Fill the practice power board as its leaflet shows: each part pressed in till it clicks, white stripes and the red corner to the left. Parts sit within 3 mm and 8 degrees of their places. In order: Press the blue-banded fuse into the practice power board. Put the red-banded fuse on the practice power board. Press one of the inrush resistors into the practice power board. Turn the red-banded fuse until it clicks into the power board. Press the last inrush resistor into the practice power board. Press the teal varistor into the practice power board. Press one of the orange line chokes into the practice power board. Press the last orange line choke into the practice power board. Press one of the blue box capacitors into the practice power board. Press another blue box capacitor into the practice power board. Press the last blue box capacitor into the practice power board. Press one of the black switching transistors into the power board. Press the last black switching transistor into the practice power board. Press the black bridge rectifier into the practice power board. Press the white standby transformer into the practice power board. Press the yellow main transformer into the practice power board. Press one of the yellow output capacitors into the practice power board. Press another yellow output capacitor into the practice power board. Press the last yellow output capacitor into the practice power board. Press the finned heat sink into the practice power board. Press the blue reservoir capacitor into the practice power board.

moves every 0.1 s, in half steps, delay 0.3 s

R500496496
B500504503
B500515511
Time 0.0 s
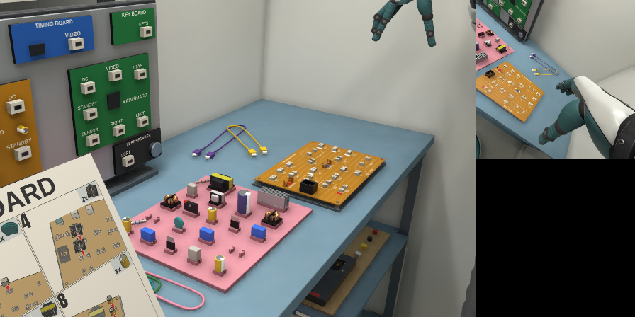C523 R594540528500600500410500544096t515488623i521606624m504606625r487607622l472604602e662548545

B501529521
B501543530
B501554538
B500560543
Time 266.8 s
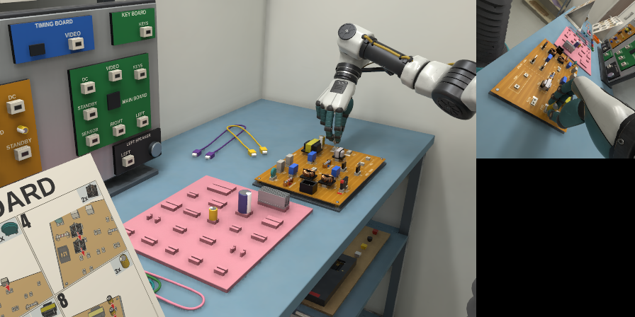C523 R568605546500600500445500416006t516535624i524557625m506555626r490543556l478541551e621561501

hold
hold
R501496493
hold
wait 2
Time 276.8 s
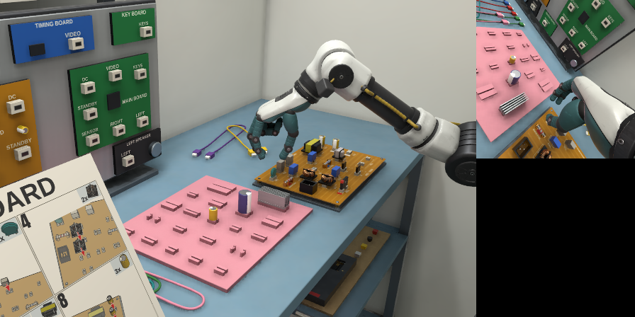C523 R523594491498600501401498513028t515525624i524568625m506568625r490540566l479539559e616583468

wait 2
R501498498e504494498
Re505486494
Re508478488
Re509474487
R501500496e510470485
Re509468484
Re510468485
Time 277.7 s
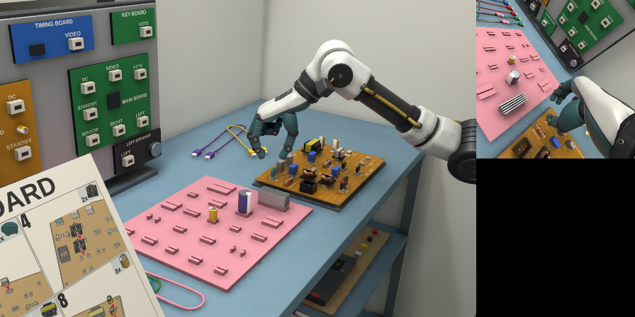C523 R523594491498600501401498513028t515525624i524568625m506568625r490540566l479539559e618579466

R501496498e509468487
Re508470488
Re506474492
R503496497
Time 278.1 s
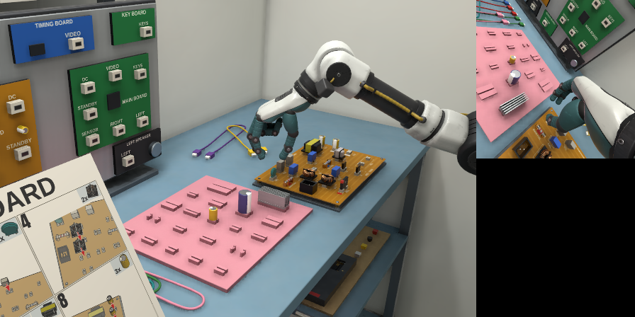C523 R523594491498600501401498513028t515525624i524568625m506568625r490540566l479539559e619573463

Re504490498
hold
hold
hold
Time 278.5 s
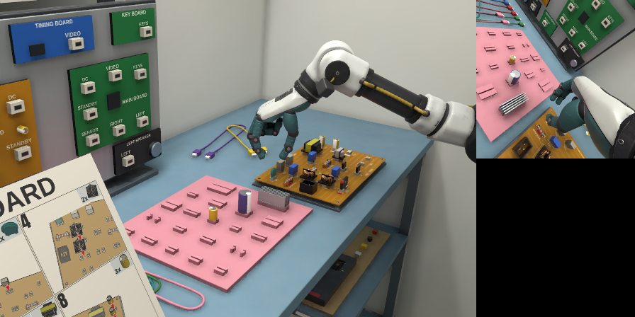C523 R523594491498600501401498513028t515525624i524568625m506568625r490540566l479539559e620569461

hold
hold
R483494477500512500500
R465494457500526500500
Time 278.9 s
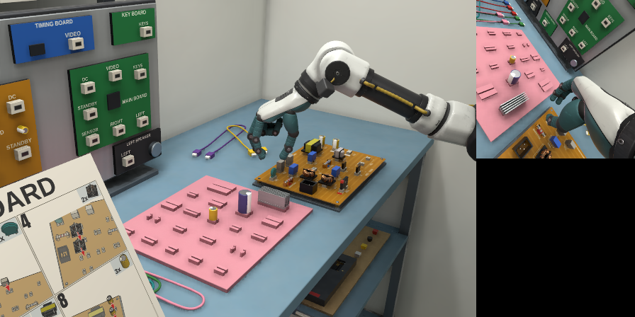C523 R523594491498600501401498513028t515525624i524568625m506568625r490540566l479539559e620569461

R454494440498534499500
R452496439500536497500
R452496439501536498500
R454496440501536498500
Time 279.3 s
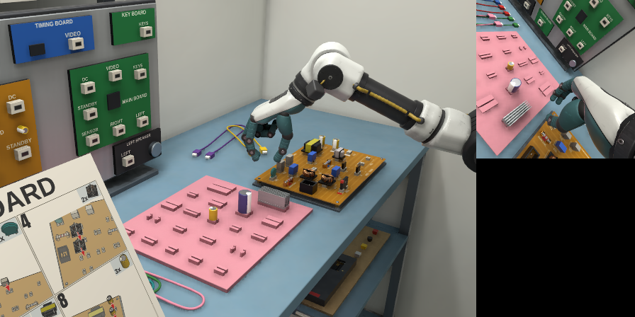C523 R518594485498600500404498527028t515525624i524568625m506568625r490540566l479539559e612572450

R455496441500536500500
R457498443500536500500
R455502441500536500500
R455506441501536498500
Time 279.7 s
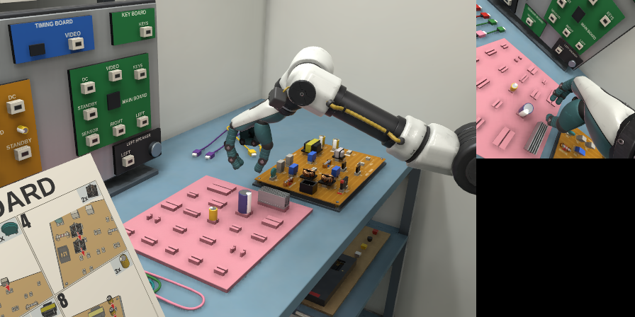C523 R507594471499600500416499554028t515525624i524568625m506568625r490540566l479539559e600571432

R455518441501536498500
R459530444500532500500
R471540460500524500500
R482540474502518501500
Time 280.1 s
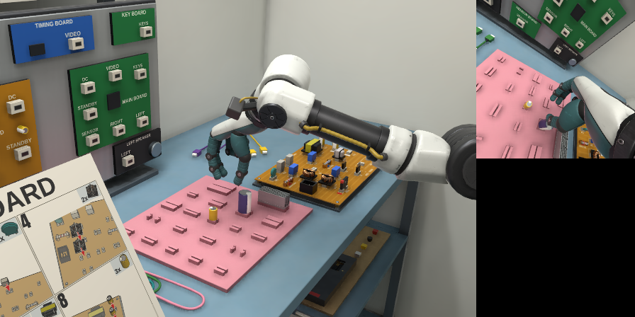C523 R499596461500600500430500571028t515525624i524568625m506568625r490540566l479539559e590565420

R493526489
hold
hold
hold
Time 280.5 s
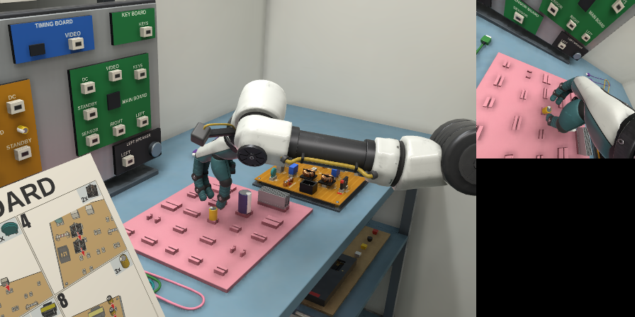C523 R494604455500600501440500580028t515525624i524568625m506568625r490540566l479539559e587562416

hold
R503500500
R504504501498500499500
R506510500
R504512498
R503514497
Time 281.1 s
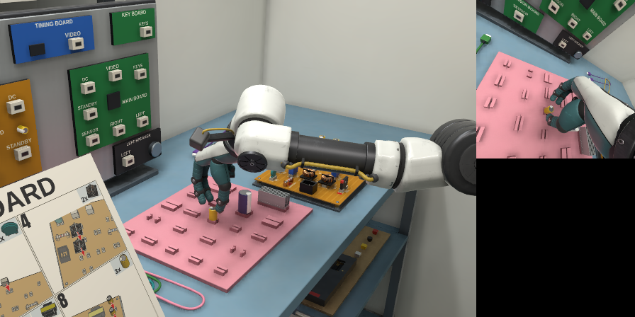C523 R494605456500600500440500580028t515525624i524568625m506568625r490540566l479539559e587562416

R501512498
R501508498
R501504498
hold
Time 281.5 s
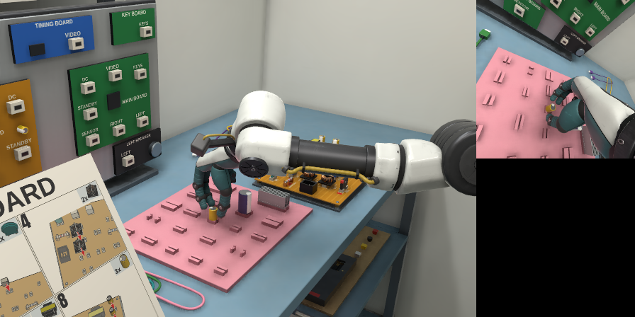C523 R495608456501600500440501580028t515525624i524568625m506568625r490540566l479539559e587563416

hold
hold
Rt500504500i500495500m500496500
hold
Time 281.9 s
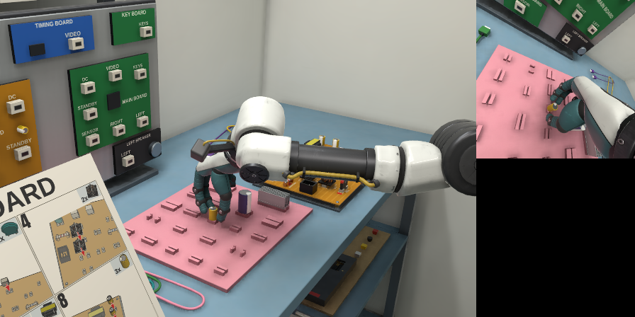C523 R495610456501600500440500580028t515525624i524568625m506568625r490540566l479539559e587563417

Ri500495500m500496500
Rt500503500i500495500m500496500
Rt500503500i500495500m500496500
Ri500495500m500496500
Rt499503500i500494500m500496500
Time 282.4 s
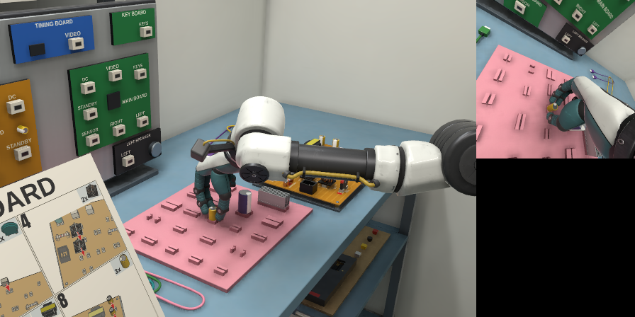C523 R495609456501600500440500580019t516529624i524562625m506564625r490540566l479539559e587563417

Rt499503500i500494500m500496500
Rt500504500i500494499m500496500
Rt500499500i500499499m500495500
Rt500501500i499497499m500499500
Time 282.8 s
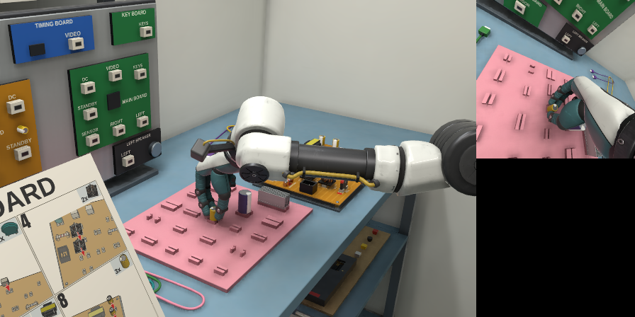C523 R495609456501600500440500580011t515532624i524557626m506559625r490540566l479539559e587563417

Rt501508498i499495499m500498499r500500499
R501496498t502515496i498493498m500497498r500500497l500500497
R501492498l501500497
R502476501i498492497m499495497r500500497
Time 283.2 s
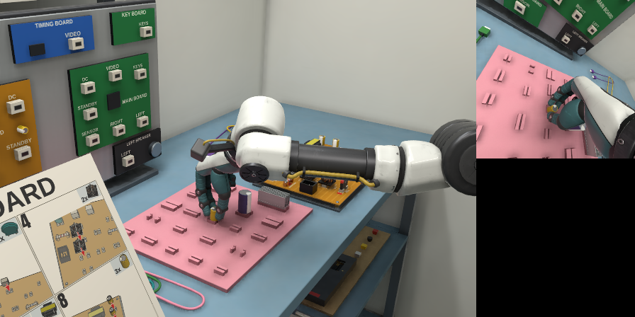C523 R495609456501600500440500580010t515531625i524555626m506557625r490540566l479539559e587563417

R501456508499496502500r500500497l501501497
R501438530500488503500
R502434559500480500500m500495498r500500497
R504440585501474498500r500500497l500500498
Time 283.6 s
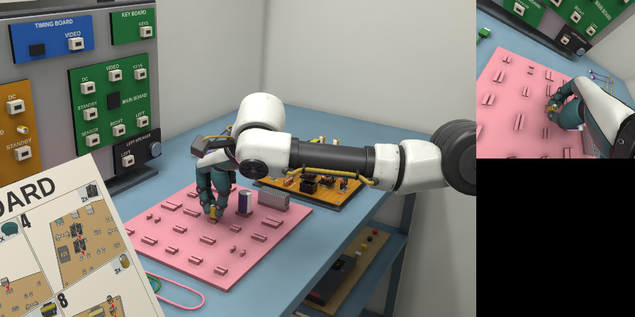C523 R495606457500600499439501579007t515533624i524555626m506556625r490540563l479539556e587563417

R507452603500470500500
R513468608500468500500r500501497l500500498
R519478611500466500500t502515496i498491497l500501498
R526488606500464500500t502516495i497490497m500494498
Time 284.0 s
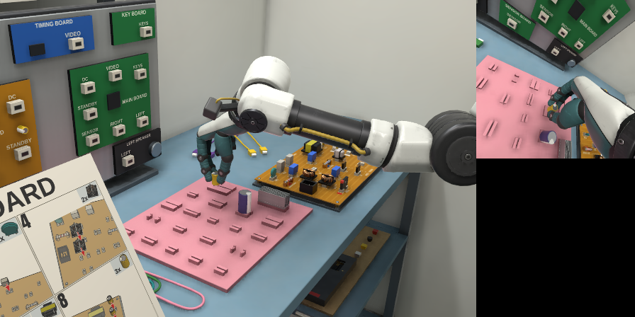C523 R495595472500600500427501568007t515533624i524554626m506556625r490540559l479540553e587562429

R533492607502462501500t502518494i497489496m500493497r499501499
R540494605500460503500l500501499
R546496597499462502500r499501499
R553494592500462500500r500501499
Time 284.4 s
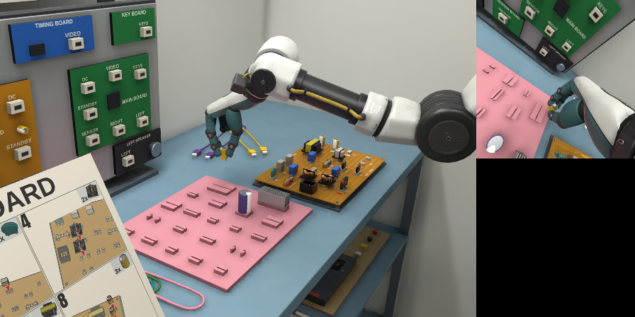C523 R500592495501600500412501547007t514534624i524554626m506557625r490541557l479541551e591560449

R561496586500462500500
R567496578500460500500
R577496570499460502500
R583494566499460502500
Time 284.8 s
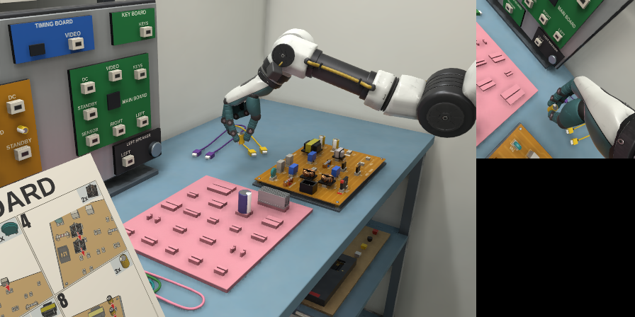C523 R510592515501600500402501522006t514534624i524554626m507557625r490542556l478542551e600555467

R590496558500462500500
R596496550500462500500
R602496544499462502500
R608496537499462502500t505517494r500501500
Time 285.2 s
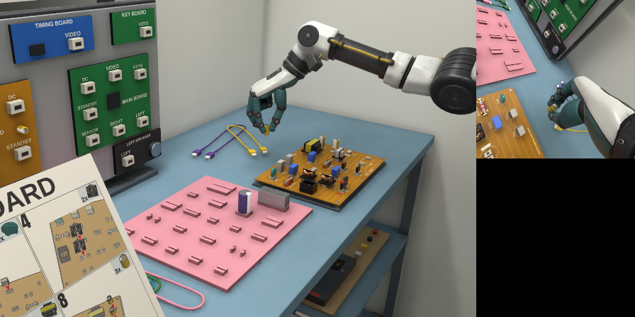C523 R526592529500600501400500494006t514534624i524554626m507557625r490542556l478542551e612549481

R612500529500462500500
R612504522498464499500
R612510516498466499500
R610520509498468499500
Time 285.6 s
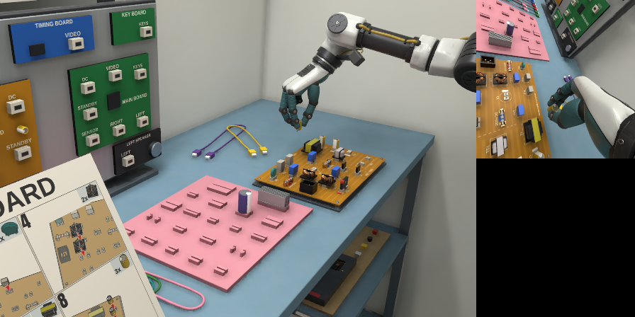C523 R548593537500600501406500467006t514534624i524554626m507557625r490543556l478542551e627542492

R601534505500472500500
R578542501500478500500
R551546499498484499500
R525536495498490499500
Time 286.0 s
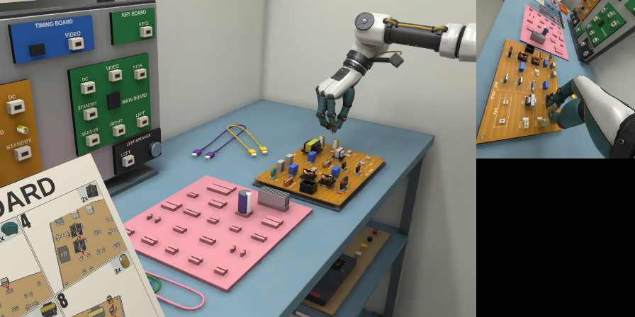C523 R571598540500600501416500445006t515534624i524554626m507557625r490543556l478542551e640534497

R508518494
hold
hold
hold
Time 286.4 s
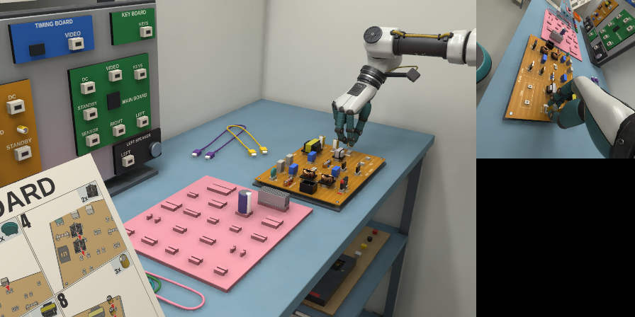C523 R576605540500600500420500440006t515534624i524554626m507557625r490543556l478542551e640536496

hold
R503496497499508502500
R501496498497514503500
R503496497496518502500
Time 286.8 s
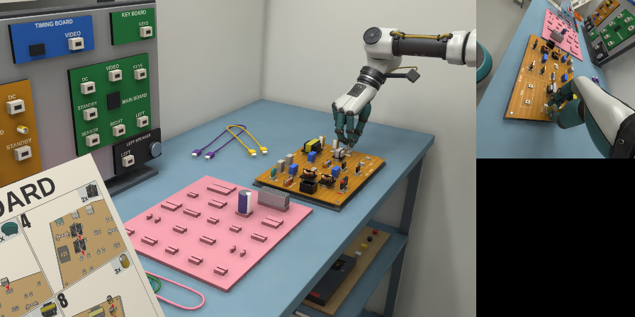C523 R576605540500600500420500440006t515534624i524554626m507557625r490543556l478542551e640536496

R501494496496518502500
R501496496497518503500
R501496496497518503500
R501496496497518503500
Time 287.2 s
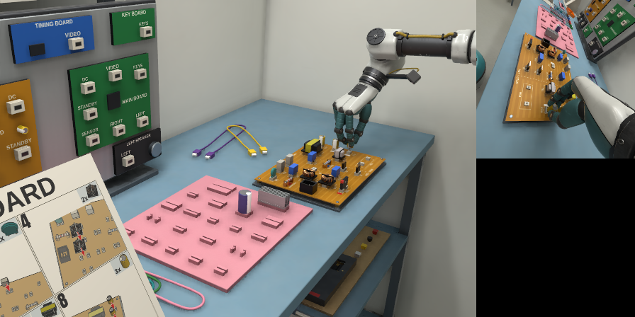C523 R576605540498600497413497451006t515534624i524554626m507557625r490543556l478542551e644535496

R501496496496518502500
hold
hold
hold
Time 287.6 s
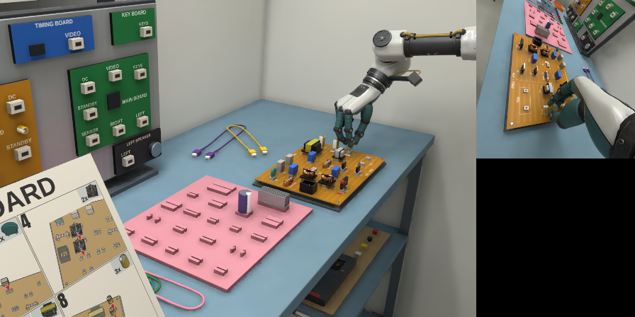C523 R576605540497600496408495461006t515534624i524554626m507557625r490543556l478542551e649532497

R500496497500504500500
R500498497500506500500
hold
R501500496
R501500496
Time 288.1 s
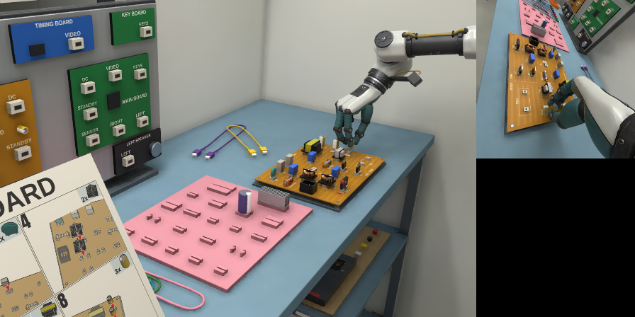C523 R576605540496600495407495464006t515534624i524554626m507557625r490543556l478542551e649531498

R501502496
R500500497
R501502496
hold
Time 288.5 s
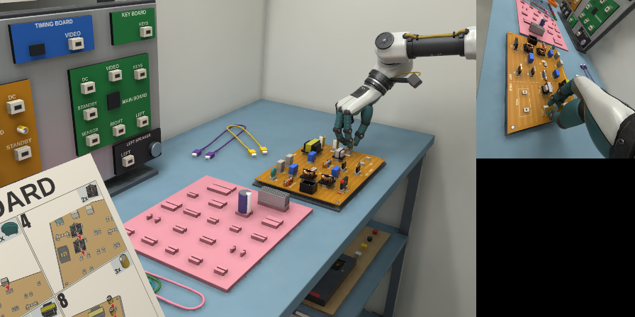C523 R576606540496600495407495465006t515534624i524554626m507557625r490543556l478542551e649531497

hold
hold
hold
R503500497
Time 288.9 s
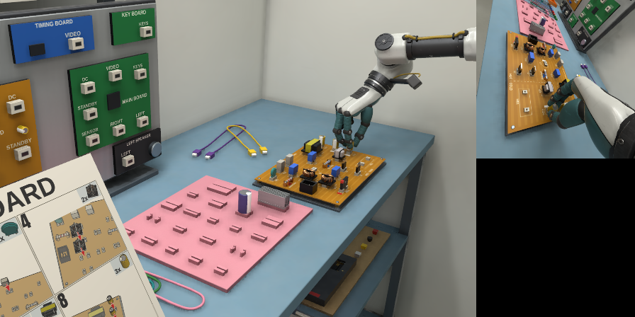C523 R576606540496600495407495465006t515534624i524554626m507557625r490543556l478542551e649532497

R503502497
R503506497
R503510497
R501514496
R501514496
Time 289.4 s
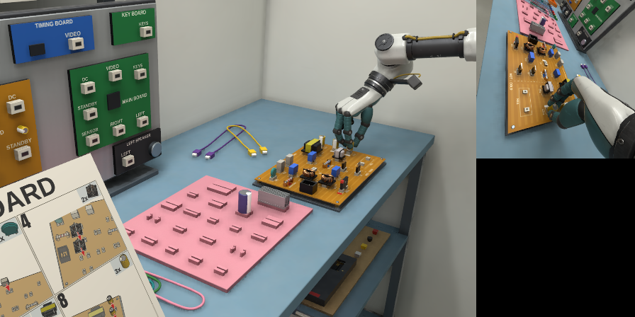C523 R576607540496600495407495465006t515534624i524554626m507557625r490543556l478542551e649532497

hold
R503508497
hold
R503502497
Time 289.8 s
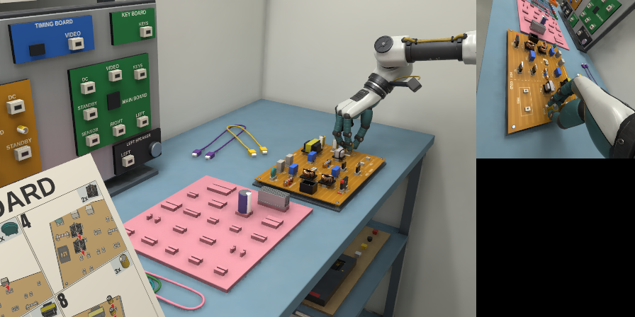C523 R576608540496600495407494465006t515534624i524553626m507557625r490543556l478542551e648534497

R503498497
R501496496
R501494496m499491496
hold
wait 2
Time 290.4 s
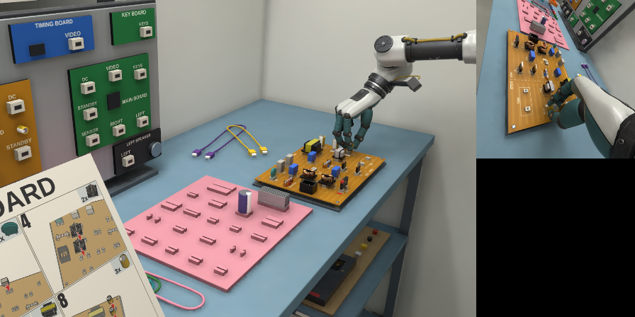C523 R576608540496600495407495465006t515534624i524554626m507557625r490543556l478542551e649533497

hold
R503494497
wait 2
Rt502508498i498495498m500496498
Rt500501500i500499500m500499500
Rt500498500i500502500m500502500
Rt500496500i500504500m500504500
Rt500492500i500512500m500509500r500499502l500499501
Rt501493500i500513500m500509500r500500504l500498505
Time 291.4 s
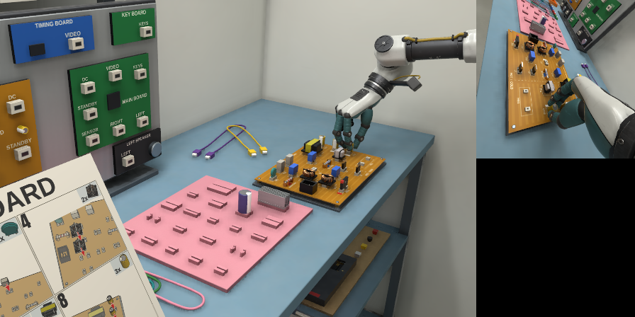C523 R576607540496600495407495465009t514533624i525555626m506558626r490543556l478542551e649533497

Rt501497500i499510499m500506500r500499504l500499504
Ri499503499m500501500r500497504l501498504
Ri499499499r500497504l501499504
Rt500501500r500498504l501499504
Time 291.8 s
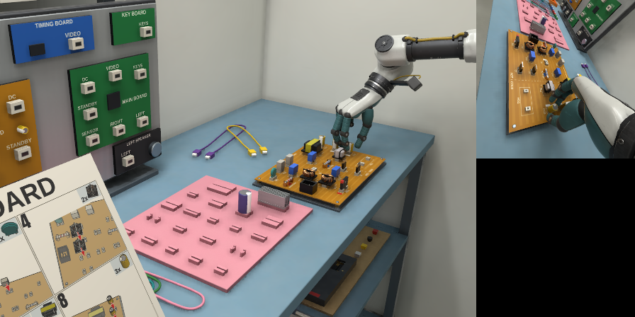C523 R576607540496600495407495465027t515526624i524567626m506567625r490542560l478540554e649533497

R501494496r500500502
R501492496r500500502
R500490497l500500501
Rr500500502
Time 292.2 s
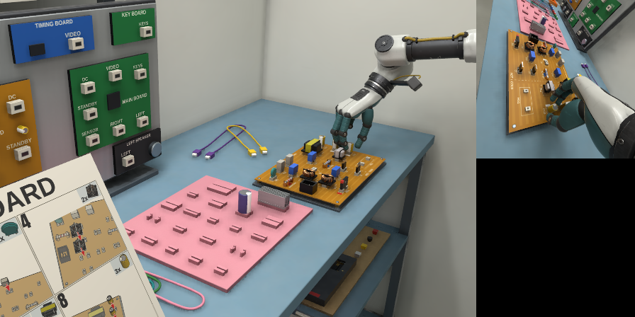C523 R576607540496600495407495465025t515527624i523567625m506566625r490539564l479539558e649532497

Rr500501501
hold
hold
R501498496
Re492506494
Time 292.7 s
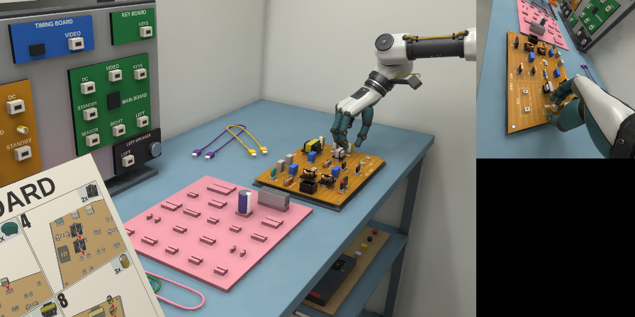C523 R576606540496600495407495465024t515527624i523567625m506566625r490540566l479539559e649532497

Re487506491
Re480502486
Re475502484
Re469498481
Re464494480
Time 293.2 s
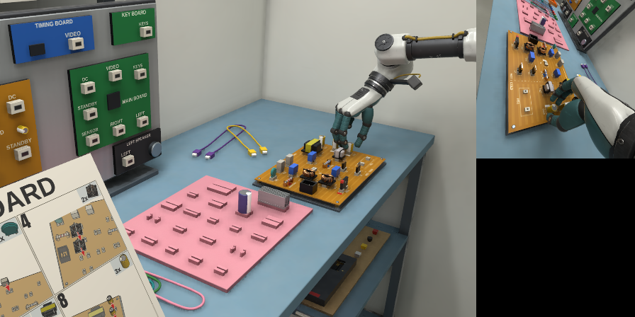C523 R576607540496600495407495465024t515527624i523567625m506566625r490540566l479539559e648532496

Re462490480
Re459486483
Re462486486
R501496496e465486489
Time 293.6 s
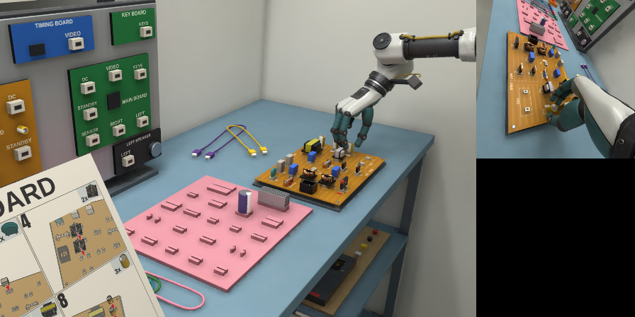C523 R576606540496600495407495465024t515527624i523567625m506566625r490540566l479539559e643530493

R501496496e472488492
Re481492497
hold
hold
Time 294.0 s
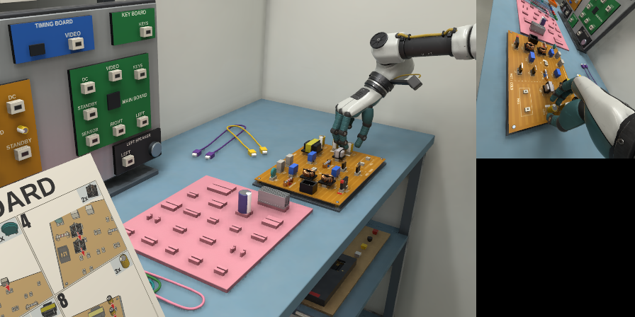C523 R576607540496600495407495465024t515527624i523567625m506566625r490540566l479539559e637527491

hold
hold
hold
R499464492
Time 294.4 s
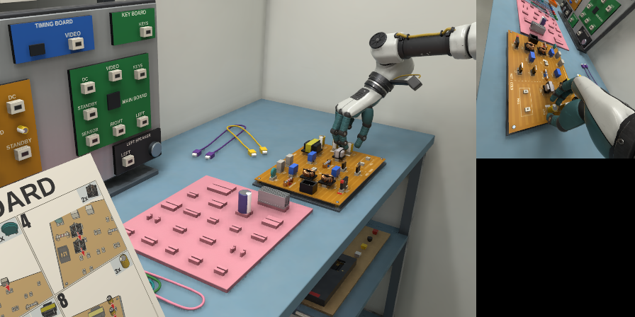C523 R576607540496600495407495465024t515527624i523567625m506566625r490540566l479539559e636527490

R496436480500496500500
R488420458500488500500
R476424435500480500500
R462444418502474501500
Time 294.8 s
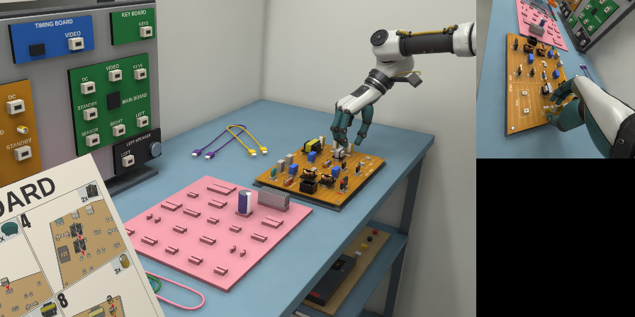C523 R575601539496600495407495464024t515527624i523567625m506566625r490540566l479539559e643525492

R451464409502472501500
R444484405503474503500
R437490407505474504500
R435496410505474504500
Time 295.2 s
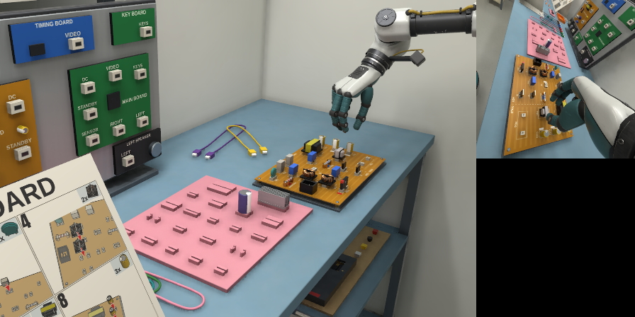C523 R569590524497600496414495449024t515527624i523567625m506566625r490540566l479539559e650519495

R430496412506476505500
R432496413509478505500
R431496415509478505500
R429498416509480508500
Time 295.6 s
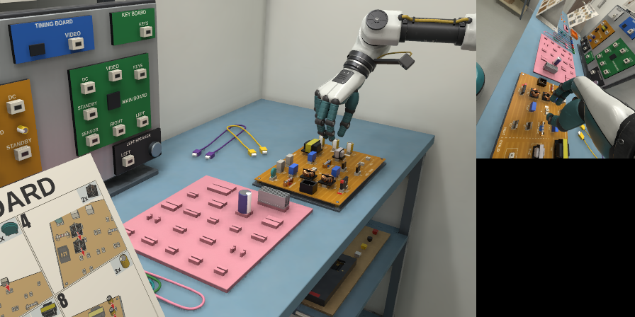C523 R554590504494600500426495433024t515527624i523567625m506566625r490540566l479539559e644531488

R426502417509480508500
R428508418512482508500
R427514419512484508500
R434528426509486508500
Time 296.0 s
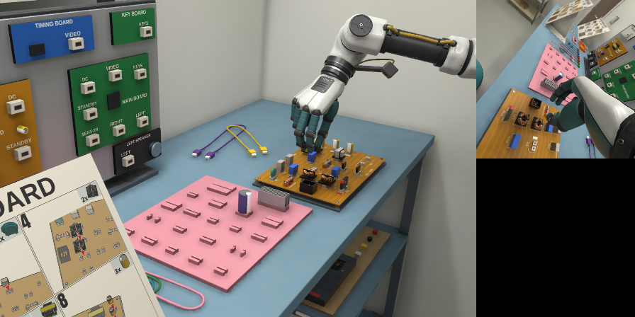C523 R541590490490599504435497424024t515527624i523567625m506566625r490540566l479539559e632543476

R445538438509488508500
R464544456508492506500
R479544475505496504500
R493528489
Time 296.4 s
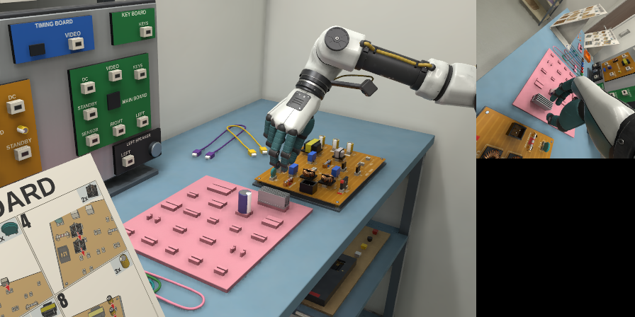C523 R526597474483598510444499417024t515527624i523567625m506566625r490540566l479539559e618551460

hold
hold
hold
hold
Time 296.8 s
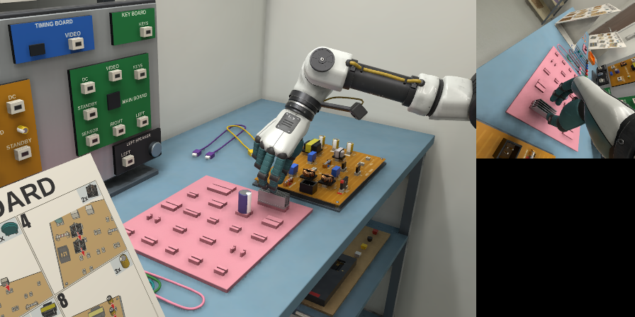C523 R524602472482598511445500416024t515527624i523567625m506566625r490540566l479539559e614552455

hold
hold
R500496500
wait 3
R501502498t500496500i500504500m500505500
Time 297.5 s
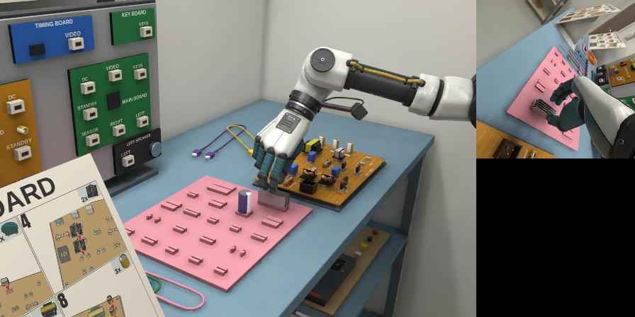C523 R524602472482598511445500416024t515527624i523567625m506566625r490540566l479539559e614552455

R503508500
R501514498m500504500
R503518497
R503520497502498501500
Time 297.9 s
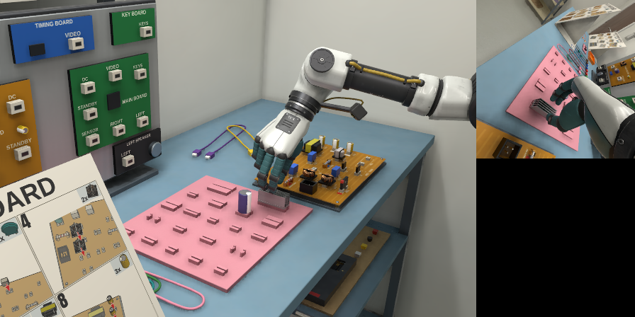C523 R524603473482598511445500416030t515525624i523569625m506570625r490540566l479539559e614552455

R501518498
R501512498
hold
R501500498
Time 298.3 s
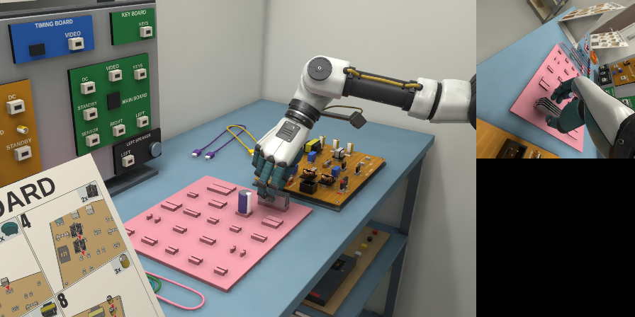C523 R524608473482598511446500416032t515523624i523571625m506571625r490540566l479539559e614553454

hold
hold
hold
Rt500505500i500496500m500495500
